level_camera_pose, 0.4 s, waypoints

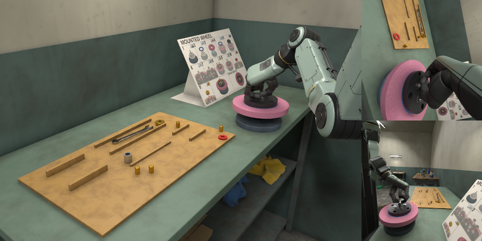R 282 388 1070, 17 87 46, -98 8 20, 0, tips 17 51 127, 25 61 130, 8 53 77, -14 51 68. Base. Camera 493, 0 41 91, 100 0 0
R571597517517587546402508520000t500500500i500500500m500500500r500500500 B500500500

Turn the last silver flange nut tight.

Rt510526480i507473477m500501499r500500499
